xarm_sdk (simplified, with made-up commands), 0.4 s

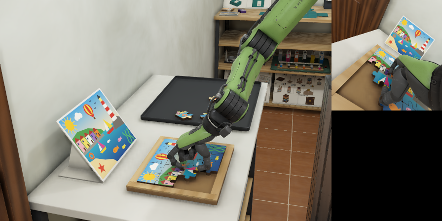R 369 -537 24, 4 0 -100, -4 -100 0, 28, tips 16 18 107, 16 77 108, 7 45 63, -10 43 56. Base. Camera 1297 -367 623, -89 -22 -40, -23 97 -3
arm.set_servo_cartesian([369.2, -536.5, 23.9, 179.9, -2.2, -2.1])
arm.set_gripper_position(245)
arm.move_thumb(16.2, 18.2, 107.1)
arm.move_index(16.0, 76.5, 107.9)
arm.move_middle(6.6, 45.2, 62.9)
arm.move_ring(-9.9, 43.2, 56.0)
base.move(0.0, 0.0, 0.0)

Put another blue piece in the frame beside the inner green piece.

arm.set_servo_cartesian([368.3, -536.1, 20.7, 179.8, -2.2, -2.0])
arm.set_gripper_position(109)
arm.move_thumb(15.7, 26.5, 104.3)
arm.move_index(17.6, 67.4, 105.2)
arm.move_middle(6.6, 45.3, 62.9)
arm.move_ring(-9.9, 42.8, 56.0)
